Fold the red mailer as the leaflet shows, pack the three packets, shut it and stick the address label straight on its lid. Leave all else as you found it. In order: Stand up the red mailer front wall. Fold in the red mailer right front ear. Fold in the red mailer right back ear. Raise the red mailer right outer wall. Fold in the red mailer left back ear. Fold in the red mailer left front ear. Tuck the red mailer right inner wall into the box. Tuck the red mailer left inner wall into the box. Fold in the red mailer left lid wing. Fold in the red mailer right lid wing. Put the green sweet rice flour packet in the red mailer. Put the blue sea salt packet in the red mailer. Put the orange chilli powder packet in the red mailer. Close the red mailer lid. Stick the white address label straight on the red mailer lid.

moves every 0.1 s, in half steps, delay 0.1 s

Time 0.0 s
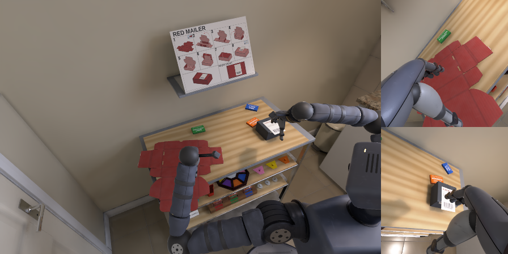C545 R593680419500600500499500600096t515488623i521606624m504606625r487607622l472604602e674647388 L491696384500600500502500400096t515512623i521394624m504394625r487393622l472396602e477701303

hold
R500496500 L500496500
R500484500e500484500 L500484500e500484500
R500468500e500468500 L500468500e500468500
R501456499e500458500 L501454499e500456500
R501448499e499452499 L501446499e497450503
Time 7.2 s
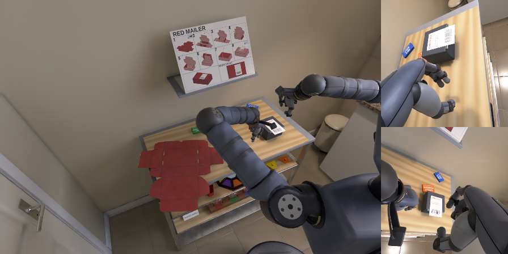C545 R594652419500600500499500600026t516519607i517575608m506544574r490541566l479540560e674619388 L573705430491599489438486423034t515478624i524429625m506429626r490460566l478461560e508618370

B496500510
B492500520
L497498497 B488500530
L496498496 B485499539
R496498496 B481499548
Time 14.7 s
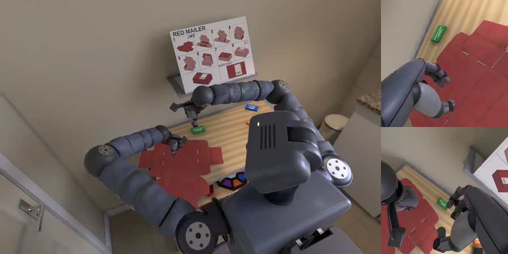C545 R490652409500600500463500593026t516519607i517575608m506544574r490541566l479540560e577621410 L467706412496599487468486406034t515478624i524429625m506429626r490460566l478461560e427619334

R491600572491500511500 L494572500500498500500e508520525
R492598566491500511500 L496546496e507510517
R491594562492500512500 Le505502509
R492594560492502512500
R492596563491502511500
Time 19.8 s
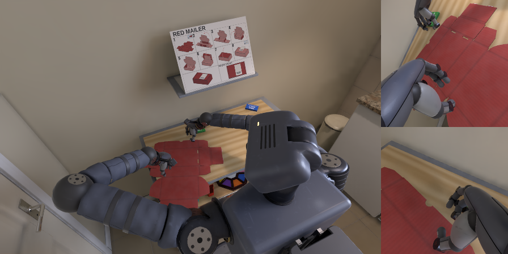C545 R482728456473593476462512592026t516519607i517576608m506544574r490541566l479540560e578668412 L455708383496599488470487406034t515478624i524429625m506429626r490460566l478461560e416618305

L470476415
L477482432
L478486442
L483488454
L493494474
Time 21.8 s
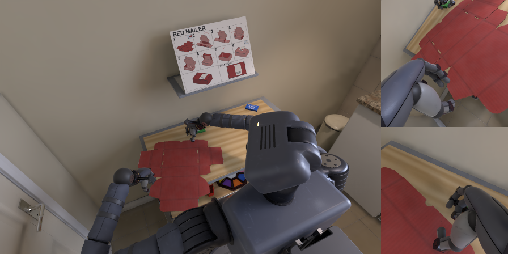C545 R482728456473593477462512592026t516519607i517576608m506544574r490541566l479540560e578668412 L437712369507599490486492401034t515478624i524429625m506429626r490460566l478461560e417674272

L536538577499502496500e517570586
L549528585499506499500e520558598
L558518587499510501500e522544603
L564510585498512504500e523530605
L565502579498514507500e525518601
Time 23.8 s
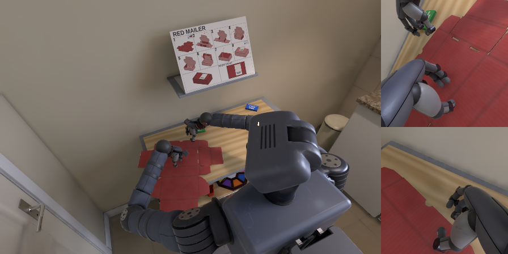C545 R482728456473593477462512592026t516519607i517576608m506544574r490541566l479540560e578668412 L466729411495599487469486406034t515478624i524429625m506429626r490460566l478461560e432695323

L500526500
L500528497m500499500
L499528496m501497500
Li500496502m501496501
hold
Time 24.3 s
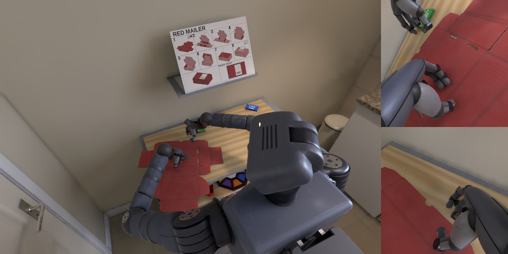C545 R482727456473593477462512592026t516519607i517576608m506544574r490541566l479540560e578668412 L467732412496599490469489406030t515478624i523433624m506432624r490460566l478461560e433697322

Li501494503m500495502
R498508504 L496528493i501492503m500494502
R498532504 L496532493
R498554504 L498536494i501491502
R498552504 Li501490502m500495502
R499538501 Li502488502
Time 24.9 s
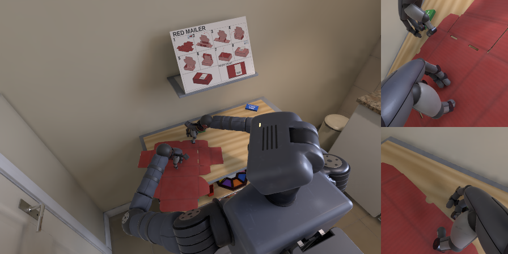C545 R482733456473593477462512592026t516519607i517576608m506544574r490541566l479540560e577671411 L467732412496599491469490406031t515478624i523434624m506430624r490460566l478461560e433697321

R498520494 Lm501494502
R498512486 Li502486503m501493503
R497512479 Li502485503
R497512479i499499500 Li502485503m500493503
R497512484i500497500 Li502484503
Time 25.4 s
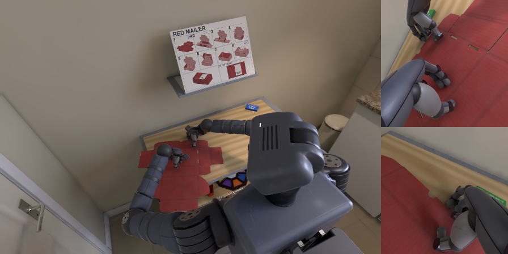C545 R483737454472593478462511592026t516519607i517577607m506544574r490541566l479540560e578673410 L467732412496600491469490405031t515478624i523434624m506430624r490460566l478461560e433697321

R496512490i500494500 Li502483503m500493503
R496506493i501491500 Li502482502
R496502493496500498500i501490500 Li503481502m500492503
R495500494i501488499 Li503480502
R495498494i502487499 Li503479502
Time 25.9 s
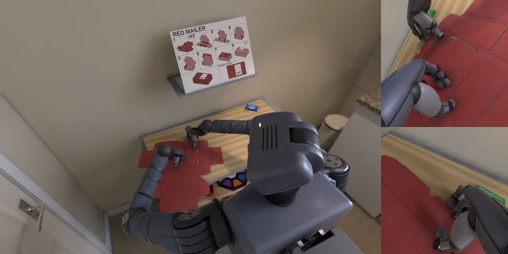C545 R483736452472593478463511592029t516518607i515582609m506544574r490541566l479540560e579672411 L467732412496600491469490406031t515478624i523433625m506430625r490460566l478461560e432697321

R495494494496498498500i502485498
R495488494492498497500i502484497 Li503478502m500491503
R493484493489498496500i503483495 Li503477502
R494482490489498496500i503483494 Li503476502
R494480487488498495500i503482494 Li503475502
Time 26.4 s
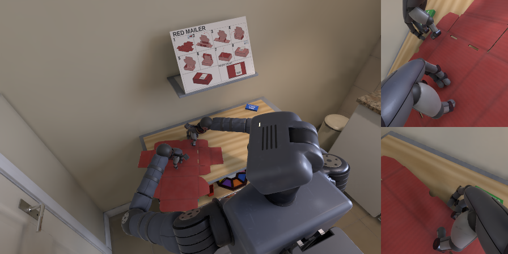C545 R483733452474593474464516592029t516518607i515581610m506544574r490541566l479540560e578670411 L467732412496599491469490406031t515478624i523433625m506430625r490460566l478461560e432697321

R494478484483498493500i503482493
R493476480481498493500i503481493 Li503474501
R494476476481498493500i503482493 Li503473501m500491503
R497478484483498493500i500500501 Li503473501
R496482490486498493500i498510504 Lm500493503
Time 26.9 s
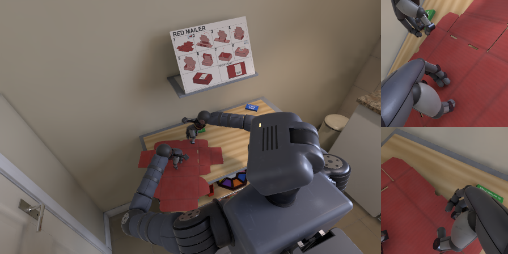C545 R482726447478590461464530589020t516518607i518563603m506544574r490541566l479540560e575667411 L466732411496599491469490406034t515478624i523430625m506428625r490460566l478461560e432697321

R497488487490500495500i498511504 Li503477501m500494503
R498494480i499507502
R500500473 Li503479501
R501504467500500500500 Li503482500m500494502
R498508464501500501500i500501500 L500540497489500502500i503485500m500495502
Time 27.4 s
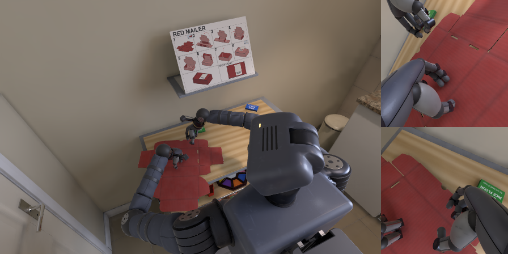C545 R483722441481588456465536586025t516519607i516574607m506544574r490541566l479540560e576665412 L466731412497600492469491405038t515478624i524423626m506427626r490460566l478461560e432697321

R498512464505500503500 Li503486500
R498516464508500503500 Li503487501m500496502
R498518464511500504500 Li503488501
R499522472508500503500 Li503489501m500496501
R498516486505500503500 Li503490501m500496501
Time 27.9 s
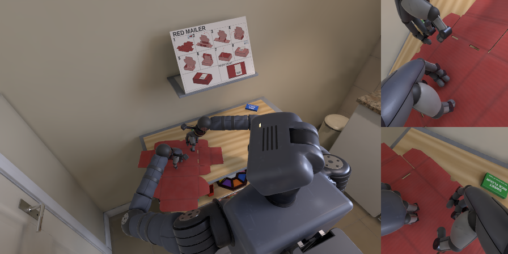C545 R483724430479590462464529589026t516519607i516575607m506544574r490541566l479540560e581666413 L466731412497600491469491405037t515478624i524424626m506428626r490460566l478461560e432697321

R498500515500500500500 L500540494i503491501
R497488542496498498500 Li502492501m500497501
R497486556492498497500 Li502493501
R496494559492500497500 Li502494501m500497500
R496500562492500497500 Li502495501
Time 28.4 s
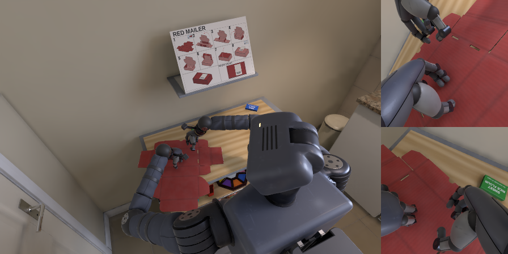C545 R483723434479590462464529589026t516519607i516575607m506544574r490541566l479540560e581665413 L466731412497600492469491405037t515478624i524424626m506428626r490460566l478461560e432697321

R496496559493500498500 Li502496501m500498500
R498462540
R498438515 Li501496501
R498452504 Li501497501m499500500
hold
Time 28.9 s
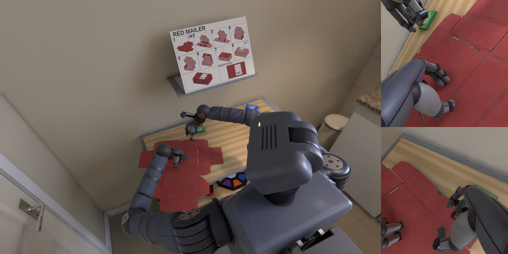C545 R483717444480588458464534587026t516519607i516575607m506544574r490541566l479540560e576661413 L466732412497600492469491405036t515478624i524426626m506427626r490460566l478461560e432697321

Li501498501m500501500
Li501499501
hold
Li501499501m500501500
R496504504
R495508507 Li501500501m501501500
